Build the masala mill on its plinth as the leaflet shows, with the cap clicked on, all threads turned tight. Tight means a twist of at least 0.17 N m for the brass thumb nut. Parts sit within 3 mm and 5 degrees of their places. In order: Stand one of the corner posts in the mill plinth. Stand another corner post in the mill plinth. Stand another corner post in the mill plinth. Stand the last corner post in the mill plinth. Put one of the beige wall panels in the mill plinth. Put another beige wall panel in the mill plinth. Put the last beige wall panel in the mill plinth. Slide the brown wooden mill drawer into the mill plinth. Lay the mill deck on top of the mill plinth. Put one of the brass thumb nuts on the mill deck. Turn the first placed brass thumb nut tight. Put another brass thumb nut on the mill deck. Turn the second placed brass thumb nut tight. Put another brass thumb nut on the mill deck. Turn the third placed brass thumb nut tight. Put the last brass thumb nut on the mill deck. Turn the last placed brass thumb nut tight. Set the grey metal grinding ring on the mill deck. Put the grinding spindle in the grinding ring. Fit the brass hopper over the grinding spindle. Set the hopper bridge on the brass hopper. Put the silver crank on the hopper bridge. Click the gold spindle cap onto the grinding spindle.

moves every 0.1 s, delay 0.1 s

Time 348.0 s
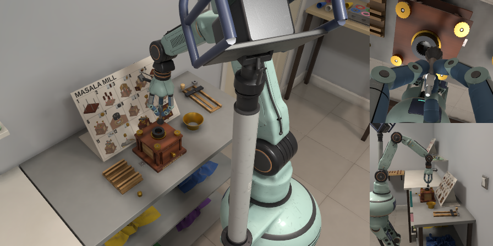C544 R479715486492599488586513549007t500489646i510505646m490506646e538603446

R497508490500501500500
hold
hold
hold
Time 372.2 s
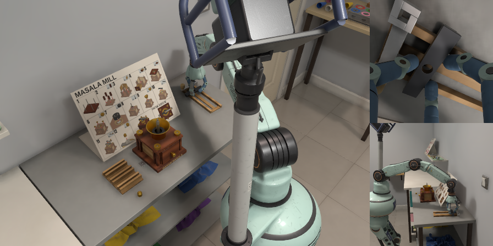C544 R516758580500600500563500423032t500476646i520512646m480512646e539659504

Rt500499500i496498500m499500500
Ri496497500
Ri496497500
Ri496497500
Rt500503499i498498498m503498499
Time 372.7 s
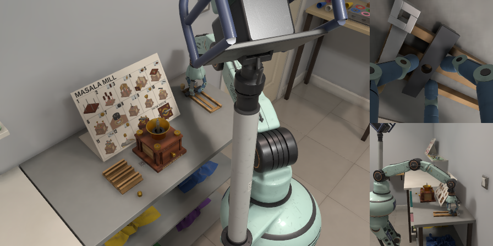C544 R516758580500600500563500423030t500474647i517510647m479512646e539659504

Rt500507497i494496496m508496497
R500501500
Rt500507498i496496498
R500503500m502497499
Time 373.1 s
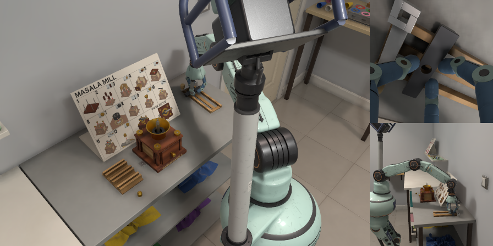C544 R516758580500600500563500423024t500476646i514510645m484511645e539659504

R500506500i497495498m501497499
R500506500t500505498m500496499
Ri499494499
hold
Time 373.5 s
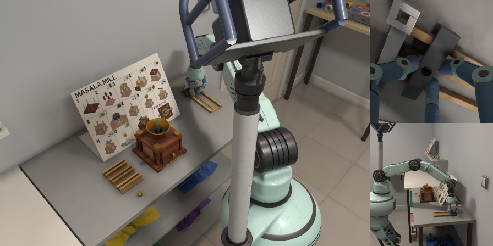C544 R516759580500600500563500423023t500476646i513510645m485510644e539660504

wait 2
R500501500
R500490500500496500500i501494499m499496500
R500475499500491500500
R499460498500480500500
R498451496500470500500
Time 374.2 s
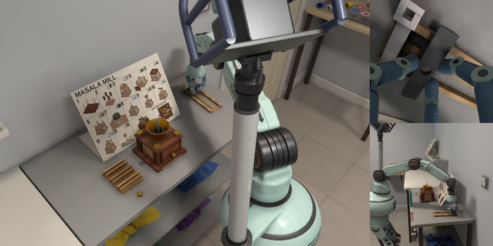C544 R516752579500600500571500430023t500475646i513509645m484510645e540653502

R497449493499465499500m498496500
R496449490499464499500
R494452485499464500500
R492454480499464500500
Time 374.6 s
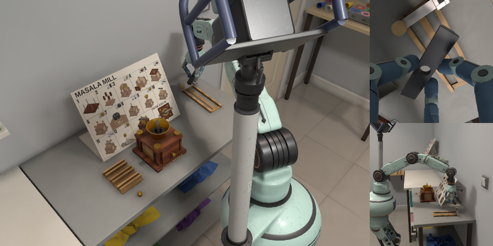C544 R515730576500600500597500475023t500475646i513509645m484509645e540640495

R489459473499464500500
R485466465499464500500
R482477459499464500500
R481487455499464500500
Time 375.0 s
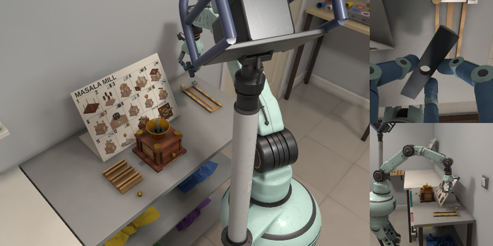C544 R509713563500600500596500529024t500475646i513509645m484509645e539625483

R480494453499464500500
R480498453499465500500
R479500452499464500500
R480500452499464500500
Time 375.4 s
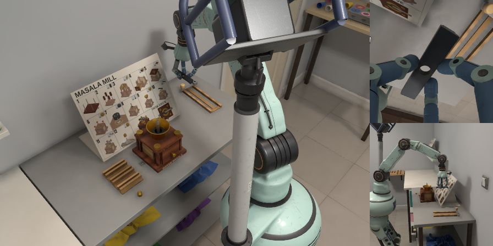C544 R501711542500600500567500575024t500475646i513508645m484509645e538614469

R480500453499464500500
R480500453499464500500
R480500452499464501500
R480499453499465501500
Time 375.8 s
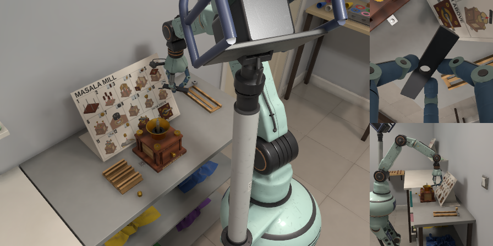C544 R492712521500600500517500599024t500475646i513508645m484509645e537608457

R480499453499465500500
R479500452499464500500
R480501453499464500500
R481501455499466500500
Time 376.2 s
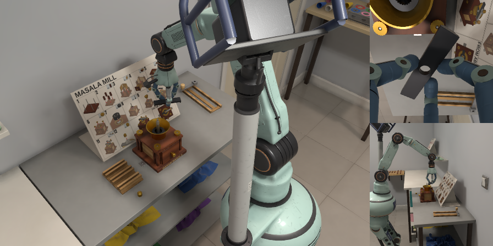C544 R483711500500600500464500593024t500475646i513508645m484509645e537604447

R484503462499471500500
R488505472499478500500
R493503485499488500500
hold
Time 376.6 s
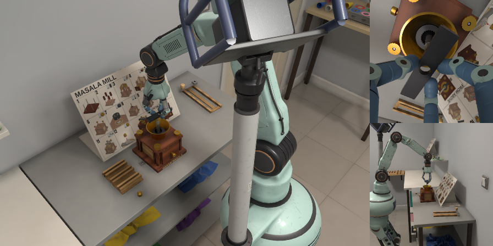C544 R477713485500600500431500572024t500475646i513508645m484509645e537603443

R500500500
hold
hold
R498502500498500499500
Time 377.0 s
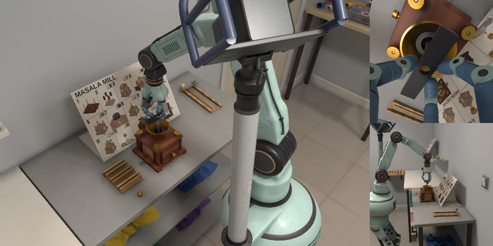C544 R477713485500600499430501571024t500475646i513508645m484509645e537603443

R497504500497500497500
R498506500
R499506500
R500508500
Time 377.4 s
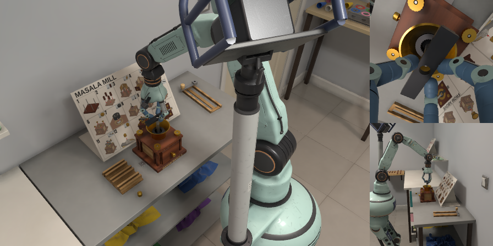C544 R476715485503600497430504571024t500475646i513508645m484509645e534604445

R500509500
R500510500
R500510500
R500510500
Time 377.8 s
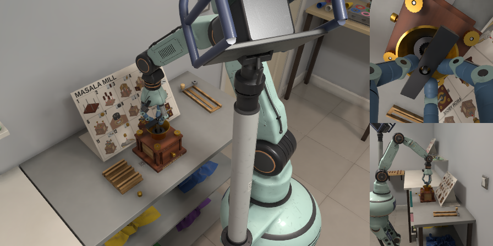C544 R476719485503600497430504571024t500475646i513508645m484509645e532606446

R500510500
R500510500
R500510500
R500506500
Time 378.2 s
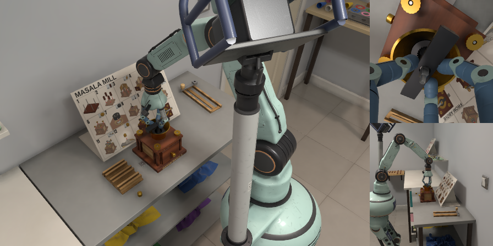C544 R476724484503600497430504571024t500475646i513508645m484509645e530607448

hold
hold
Rt500504499i501498500m499498500
Rt500501500i499500500m501500500
Rt500498500i502501500m498501500
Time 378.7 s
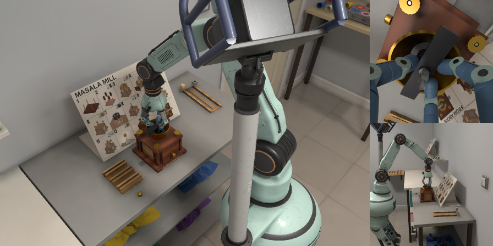C544 R476725485503600497430504571024t500474646i513509645m484509645e530607448

Rt500496500i504502500m496502500
Rt500494500i511505501m492504501
Rt500495500i512505501m492504501
Rt500499500i509504501m494504501
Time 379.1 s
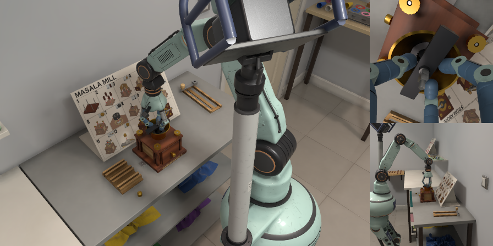C544 R476725485503600497430504571035t500469647i519512645m479512645e530607448

hold
Rt500502500m498501501
Ri502501501
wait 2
R500486501t500497500i505503501m497502500
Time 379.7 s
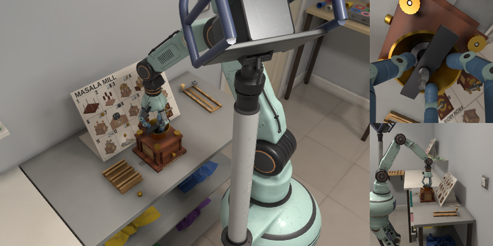C544 R476725485503600497430504571043t500470647i525515646m474515647e530607448

R500472504500499500500i506503501
R507473519500495500500i503502500
R514482536501489501500
R517490547501485501500i499499500
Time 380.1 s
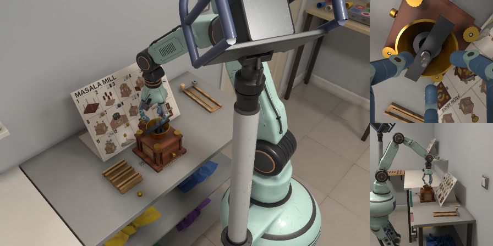C544 R478715490503600497426504567051t500467647i530517647m471516647e534605448

R519496551501483501500
R519500551502483500500
R519500551503483500500
R520500550502483500500
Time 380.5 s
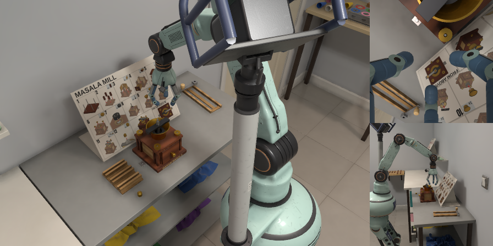C544 R486714513501600499412501547050t500467647i529516647m471517647e535609457

R520500551502483500500
R519501551503483500500
R519501551503483500500
R520500551502483500500
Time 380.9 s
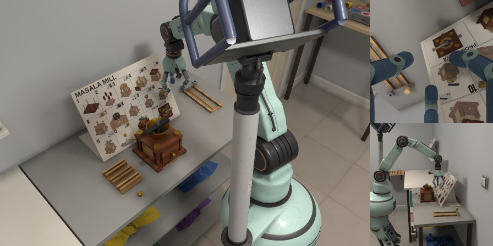C544 R494714535500600502403500523050t500467647i529516647m471517647e536615468

R520500552502483500500
R520501552503483500500
R519501551503483500500
R519501551503483500500
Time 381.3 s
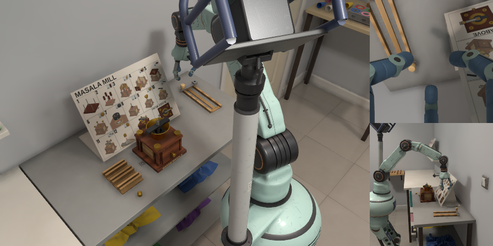C544 R503714558499600505400499497050t500467647i529516647m471517647e538624481

R520503551503483499500
R519509550503483499500
R518517547503483499500
R516529541503483500500
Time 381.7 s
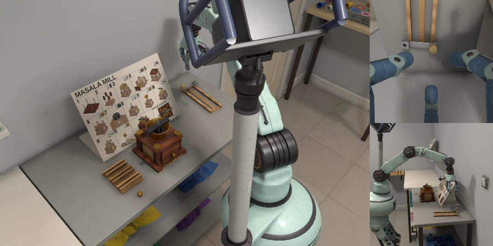C544 R511716580498600508404500471050t500467647i529516647m471517647e540641496

R512539534503483500500
R509547525504483499500
R505550516504484499500
R502545508503486499500
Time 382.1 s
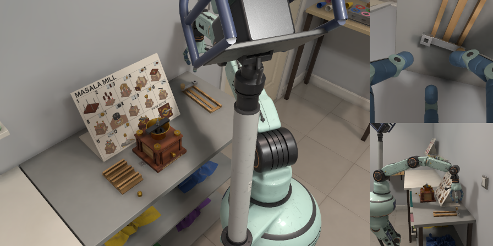C544 R516734593496599511415503448050t500467647i529516647m471517647e542658504

R501537503502489499500
R500520501
hold
R499500500
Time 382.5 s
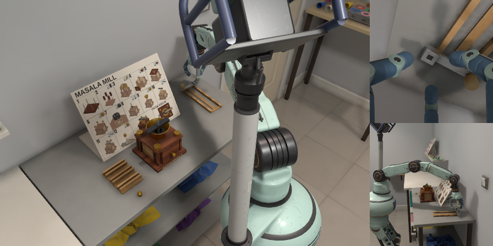C544 R517747595496599513422505437050t500467647i529516647m471517647e542663506

hold
R500501500t500504500i496498500m504498500
R501509502t500504499i494497498m505497499
R501518505501499499500t500503500i497499500m503498500
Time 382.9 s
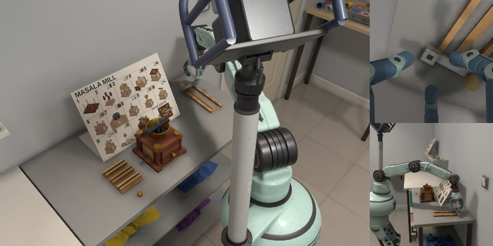C544 R517747595496599513422505438047t500469647i527515647m473516647e541664506

R500522505t500504499i494497498m505497498
R499521504500500500500t500499500i501500500m500500501
R499513502t500500501
R500505501t500499501
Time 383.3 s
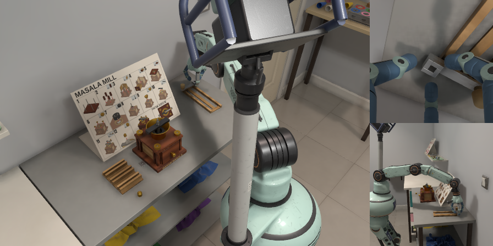C544 R517756597497599513422506437039t500471646i523513646m476514646e541671508

R500500500i501501501
Rt500505500i497499501m505497500
hold
R500501500t500506500i496498501m506497500
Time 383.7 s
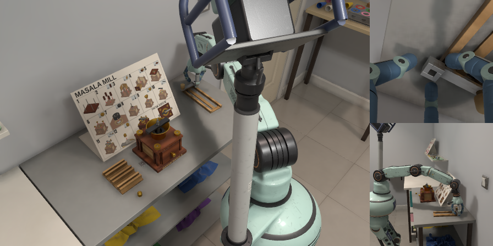C544 R517756597496599513422506437036t500474647i523513647m478513647e541671508

Rt500505500i495498500m506497500
Rt500505500i495497500m505497500
Rt500505500i495497500m506497500
Rt500505500i498499500m503498499
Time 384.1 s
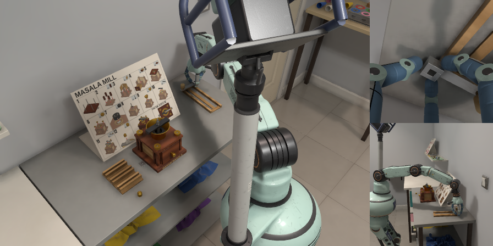C544 R517756597496599513422506437024t500481647i519511647m483510648e541671508

Rt500505500i500500499m501500499
Rt500502499i496498499m505497498
Rt500506496i489494495m512493494
Rt500510495i483490492m518490491
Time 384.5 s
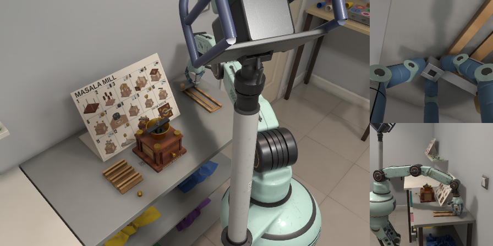C544 R517757597496599513422506437021t500483646i518510647m484508647e541671508

Rt500512494i482490491m519490490
Ri482491491m519492490
Ri482492491
hold
hold
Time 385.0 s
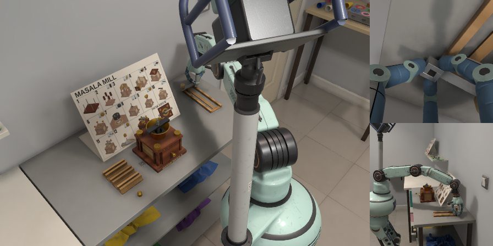C544 R517757597496599513422506437019t500484646i517509646m485507646e541671508

R500486500500505500500
R500470499499511501500
R499457497498519502500
R499451495498527502500
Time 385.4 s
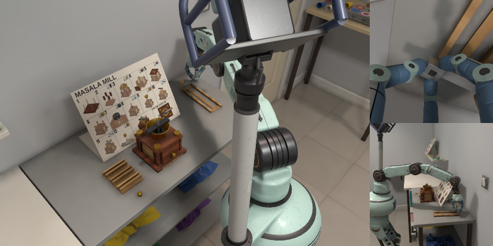C544 R517746596497599513413504451018t500485645i517509646m485508647e541666506

R497447492497531502500
R495448488497531502500
R493451482497531502500i481492490m519493490
R491454475497531502500
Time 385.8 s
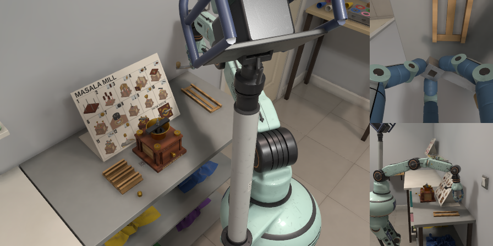C544 R515723591499600510400500495018t500485645i517509646m485508647e540654502

R488462466498531502500
R486470459498532501500
R484482454498532501500
R482492451498532501500
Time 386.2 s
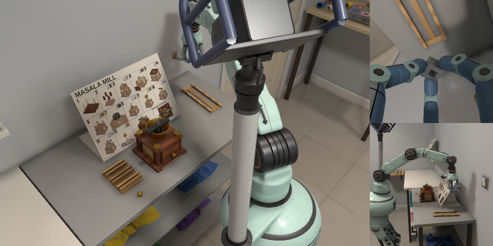C544 R509710574501600507409498542018t500485645i517509646m485508647e538633489

R482497450498531500500
R483499450498531500500
R483500450498531500500i480493490m519493490
R482500450498532500500
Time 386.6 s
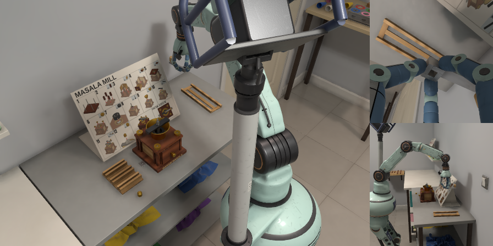C544 R501710552504600504438500579018t500485645i517509646m485508647e536620476

R481500450498532500500
R482499449499532500500
R482499450499531499500
R482500450499531499500
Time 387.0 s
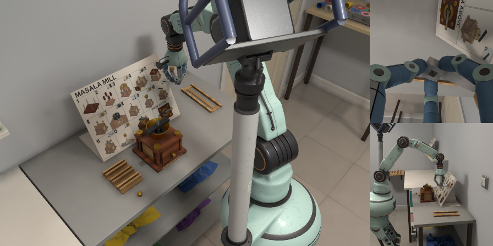C544 R494709529506600500481501598018t500485645i517509646m485508647e535612463

R482500451499532498500
R482499450499532498500t500509496i481493490m519494490
R482500450500531498500
R483500450500531498500
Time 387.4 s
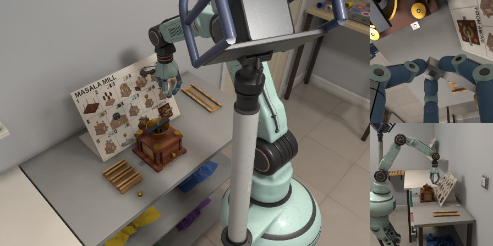C544 R486710507508600497529501596018t500485645i517510647m485508647e535607453

R483500451500531498500
R483501453500530497500
R485504459500526497500
R489505469500520498500
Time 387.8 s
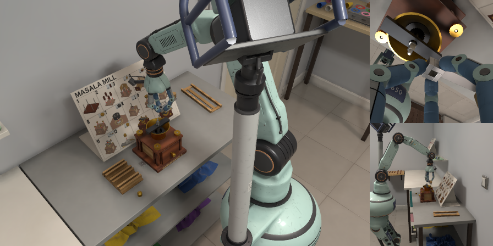C544 R479710486510599493566498575018t500485645i517510647m485509647e534605446

R494503484500512499500
R498501495
hold
Rt500508496i480493489
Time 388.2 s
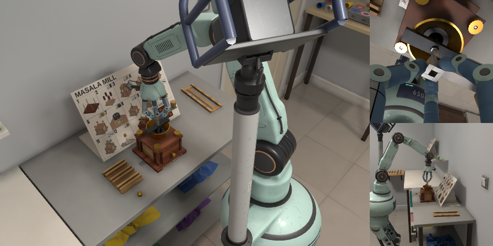C544 R478711482511599492574497567018t500485645i517510647m485509647e533605445

R500500501500500501500
R500502501500499502500
R500503502501499503500
R500505501501499502500
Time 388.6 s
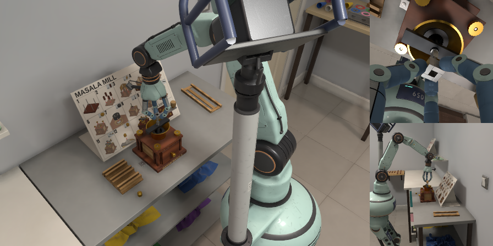C544 R477712482508599493573499568018t500485645i517510646m485509647e533605445

R500506500
R500508500
R500508500
R500509500501499500500t500507497i479494489m520494490
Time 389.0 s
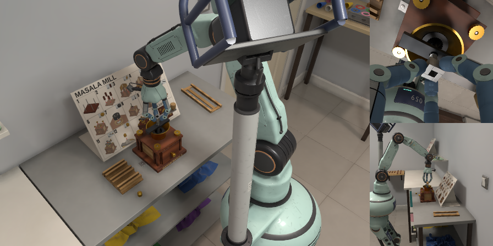C544 R477715483507599493573499568018t500485645i517510646m485509647e533605446

R500509500
R500510500500499500500
R500509500
R500506500500499500500
